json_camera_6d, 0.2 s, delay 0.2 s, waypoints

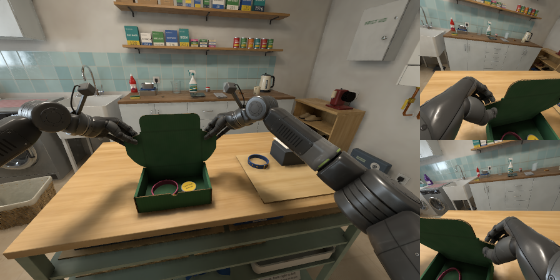R -11 -18 586, -71 66 26, -8 -45 89, 10, tips 15 34 125, 21 59 126, 4 59 126, -13 59 122, -27 62 109. L -258 -3 543, 68 55 49, 27 43 -86, 12, tips 15 -33 124, 21 -59 126, 4 -61 125, -12 -61 122, -28 -61 110. Base. Head -4 16. Camera 430, 1 -89 -45
{"right": {"position": [-0.011, -0.018, 0.586], "rotation": [-0.701, -0.608, -0.372, -0.084, -0.447, 0.890], "gripper": 0.010, "thumb": [0.015, 0.034, 0.125], "index": [0.021, 0.059, 0.126], "middle": [0.004, 0.059, 0.126], "ring": [-0.013, 0.059, 0.122], "little": [-0.027, 0.062, 0.109]}, "left": {"position": [-0.258, -0.003, 0.543], "rotation": [0.688, -0.711, -0.146, 0.266, 0.434, -0.861], "gripper": 0.012, "thumb": [0.015, -0.033, 0.124], "index": [0.021, -0.059, 0.126], "middle": [0.004, -0.061, 0.125], "ring": [-0.012, -0.061, 0.122], "little": [-0.028, -0.061, 0.110]}, "base": [0.000, 0.000, 0.000], "head": [-0.068, 0.279]}

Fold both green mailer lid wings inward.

{"right": {"position": [-0.011, -0.019, 0.586], "rotation": [-0.712, -0.596, -0.370, -0.086, -0.449, 0.889], "gripper": 0.000, "thumb": [0.015, 0.040, 0.124], "index": [0.021, 0.051, 0.125], "middle": [0.004, 0.052, 0.125], "ring": [-0.013, 0.052, 0.122], "little": [-0.028, 0.053, 0.109]}, "left": {"position": [-0.259, -0.003, 0.543], "rotation": [0.689, -0.710, -0.145, 0.266, 0.434, -0.861], "gripper": 0.000, "thumb": [0.015, -0.039, 0.124], "index": [0.021, -0.050, 0.125], "middle": [0.004, -0.054, 0.125], "ring": [-0.012, -0.052, 0.122], "little": [-0.028, -0.053, 0.109]}, "base": [0.000, 0.000, -0.001], "head": [-0.068, 0.279]}
